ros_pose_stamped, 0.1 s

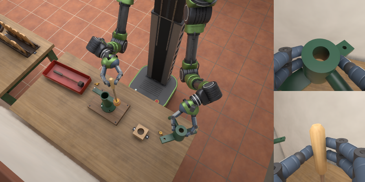R 627 52 1316, 77 64 -9, 64 -77 0, 14, tips 0 -16 144, 12 15 147, -12 15 146. L 635 443 1235, 91 16 -38, 18 -98 0, 48, tips 0 34 145, 12 -31 145, -12 -32 146. Base. Camera 930 396 2101, -37 -25 -89, -54 84 -1
right_pose: {position: {x: 0.6268, y: 0.0515, z: 1.3158}, orientation: {x: -0.694, y: -0.252, z: -0.635, w: 0.229}}
right_gripper: {position: 0.0142}
right_thumb: {thumb_x: 0.0000, thumb_y: -0.0161, thumb_z: 0.1439}
right_index: {index_x: 0.0115, index_y: 0.0150, index_z: 0.1465}
right_middle: {middle_x: -0.0115, middle_y: 0.0154, middle_z: 0.1464}
left_pose: {position: {x: 0.6346, y: 0.4434, z: 1.2353}, orientation: {x: -0.828, y: -0.073, z: -0.554, w: 0.048}}
left_gripper: {position: 0.0484}
left_thumb: {thumb_x: 0.0000, thumb_y: 0.0342, thumb_z: 0.1451}
left_index: {index_x: 0.0115, index_y: -0.0306, index_z: 0.1455}
left_middle: {middle_x: -0.0115, middle_y: -0.0320, middle_z: 0.1462}
base: {forward: 0.0000, left: 0.0000, turn_left: 0.000}

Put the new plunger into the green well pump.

right_pose: {position: {x: 0.6175, y: -0.0158, z: 1.3184}, orientation: {x: -0.693, y: -0.252, z: -0.636, w: 0.229}}
right_gripper: {position: 0.0000}
right_thumb: {thumb_x: 0.0000, thumb_y: 0.0123, thumb_z: 0.1286}
right_index: {index_x: 0.0115, index_y: -0.0105, index_z: 0.1340}
right_middle: {middle_x: -0.0115, middle_y: -0.0082, middle_z: 0.1349}
left_pose: {position: {x: 0.6333, y: 0.4429, z: 1.2374}, orientation: {x: -0.828, y: -0.074, z: -0.554, w: 0.048}}
left_gripper: {position: 0.0336}
left_thumb: {thumb_x: 0.0000, thumb_y: 0.0013, thumb_z: 0.1341}
left_index: {index_x: 0.0115, index_y: -0.0065, index_z: 0.1384}
left_middle: {middle_x: -0.0115, middle_y: -0.0040, middle_z: 0.1372}
base: {forward: 0.0001, left: -0.0001, turn_left: 0.000}
